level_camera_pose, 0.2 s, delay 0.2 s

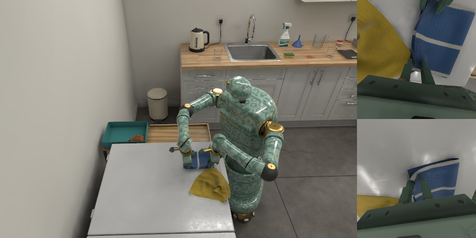R 46 1149 1032, 12 98 14, -3 -14 99, 22. L 174 1146 1033, -18 98 13, -2 -13 99, 23. Base. Camera 1238, -1 61 79, 100 1 0
R511787508512598514497486599022 L543787508482598513498487599023 B500500500

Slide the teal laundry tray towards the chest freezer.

R512782504513599502497499600024 L544781505483598500498500600024
